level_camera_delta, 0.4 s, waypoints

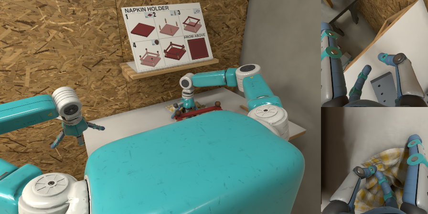R 122 590 936, 0 100 0, 7 0 100, 0, tips 0 -3 123, 80 0 120, 0 9 123, -77 0 121. L -328 458 605, -18 91 37, -47 -41 78, 23, tips 0 18 123, 90 0 114, 0 -18 123, -92 0 112. Base. Camera 603, -2 49 87, 100 4 0

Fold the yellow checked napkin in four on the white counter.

R502502499499500500500t500535462i496500502m500455442r500500500 L500501501500500500501t500500500i504500497m500500500r496500496 B500500500
